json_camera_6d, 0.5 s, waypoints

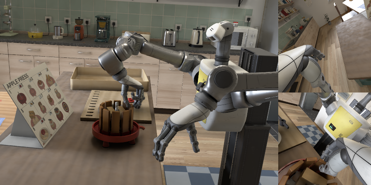R -32 53 1342, -5 95 31, 94 -7 35, 17, tips 16 34 134, 25 67 136, 7 67 135, -11 44 70. L 106 164 863, -6 95 31, 92 -7 38, 104, tips 9 10 133, 25 -112 135, 6 -113 135, -11 -113 131. Camera 625, 6 -95 -31
{"right": {"position": [-0.032, 0.053, 1.342], "rotation": [-0.349, -0.305, 0.886, 0.936, -0.067, 0.345], "gripper": 0.017, "thumb": [0.016, 0.034, 0.134], "index": [0.025, 0.067, 0.136], "middle": [0.007, 0.067, 0.135], "ring": [-0.011, 0.044, 0.070]}, "left": {"position": [0.106, 0.164, 0.863], "rotation": [-0.380, -0.306, 0.873, 0.923, -0.066, 0.379], "gripper": 0.104, "thumb": [0.009, 0.010, 0.133], "index": [0.025, -0.112, 0.135], "middle": [0.006, -0.113, 0.135], "ring": [-0.011, -0.113, 0.131]}}

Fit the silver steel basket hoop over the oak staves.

{"right": {"position": [-0.030, 0.032, 1.336], "rotation": [-0.349, -0.305, 0.886, 0.936, -0.067, 0.345], "gripper": 0.017, "thumb": [0.016, 0.034, 0.134], "index": [0.025, 0.067, 0.136], "middle": [0.007, 0.067, 0.135], "ring": [-0.011, 0.044, 0.071]}, "left": {"position": [0.106, 0.164, 0.862], "rotation": [-0.380, -0.305, 0.873, 0.923, -0.065, 0.379], "gripper": 0.104, "thumb": [0.009, 0.010, 0.133], "index": [0.025, -0.112, 0.135], "middle": [0.007, -0.113, 0.135], "ring": [-0.011, -0.113, 0.131]}}
